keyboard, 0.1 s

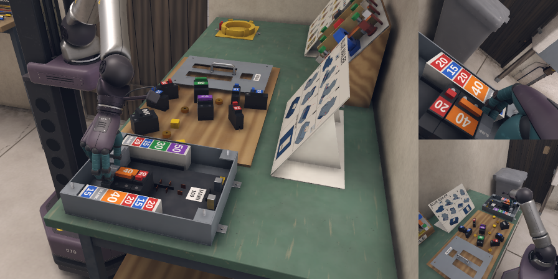R -231 591 732, 0 100 0, -27 0 -96, 36, tips 15 20 124, 24 71 125, 6 71 125, -10 42 56, -22 42 51. Base. Camera 672, 0 56 83, 100 -1 0

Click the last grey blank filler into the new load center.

> f2 x15
